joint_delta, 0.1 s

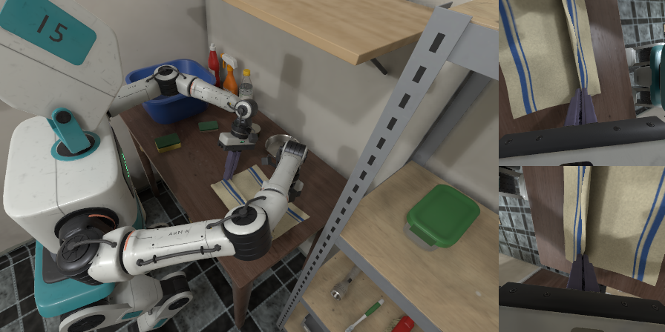R joints 103 25 -111 69 -71 105 -55, 483 -236 38, -34 -24 -91, 93 6 -37, 2. L joints 97 14 -99 70 -57 89 -29, 451 12 39, -35 -19 -92, -93 -8 37, 2. Torso joints 195. Base. Camera 205 -567 769, 34 59 -73, 89 -46 5

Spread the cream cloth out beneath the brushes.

R500500500499499501499501 L500501500501500500501502 B500500500
